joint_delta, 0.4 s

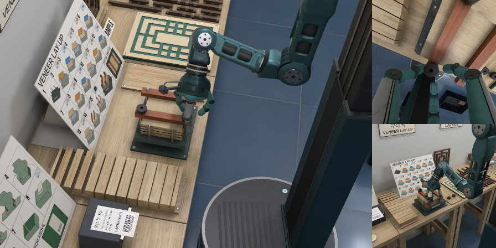R joints 11 -5 111 41 -100 103, 357 20 129, 0 0 -100, -25 -97 0, 44, tips 0 -31 153, 26 15 152, -26 15 152. Torso joints 828. Base. Camera 479 1251 1487, -6 -66 -75, -100 1 7

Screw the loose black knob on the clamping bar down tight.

R544545455506473467499t500501500i501500500m501500500 B500500500
